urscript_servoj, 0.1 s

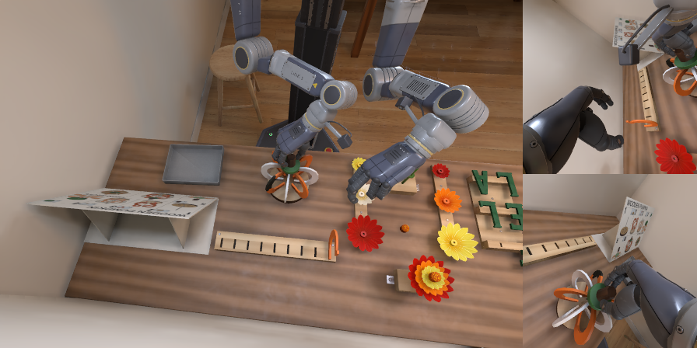R joints -34 38 -33 65 -17 -110 103, 443 70 185, 0 -1 -100, 66 -75 0, 27, tips 15 26 124, 24 69 125, 6 68 125, -10 41 66, -21 39 60. L joints 21 27 5 97 40 -93 -71, 534 275 304, 36 5 -93, -58 79 -18, 63, tips 15 -8 124, 24 -85 126, 6 -86 125, -10 -40 66, -21 -39 59. Torso joints 755. Base. Camera 834 150 908, -39 -18 -90, -34 94 -4
servoj([-0.5941, 0.6718, -0.5683, 1.1363, -0.2923, -1.9230, 1.7959]) # right
rq_move(183) # right
set_thumb([0.015, 0.026, 0.124]) # right
set_index([0.024, 0.069, 0.125]) # right
set_middle([0.006, 0.068, 0.125]) # right
set_ring([-0.010, 0.041, 0.066]) # right
set_little([-0.021, 0.039, 0.060]) # right
servoj([0.3722, 0.4736, 0.0901, 1.6914, 0.7010, -1.6229, -1.2389]) # left
rq_move(89) # left
set_thumb([0.015, -0.008, 0.124]) # left
set_index([0.024, -0.085, 0.126]) # left
set_middle([0.006, -0.086, 0.125]) # left
set_ring([-0.010, -0.040, 0.066]) # left
set_little([-0.021, -0.039, 0.059]) # left
set_torso([0.755])
set_base([0.000, 0.000, 0.0000])

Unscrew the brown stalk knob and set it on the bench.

rq_move(198) # right
set_thumb([0.015, 0.029, 0.124]) # right
set_index([0.024, 0.066, 0.125]) # right
set_middle([0.006, 0.065, 0.125]) # right
set_ring([-0.010, 0.041, 0.065]) # right
set_index([0.024, -0.086, 0.126]) # left
set_middle([0.006, -0.085, 0.125]) # left
set_base([0.000, 0.000, -0.0002])
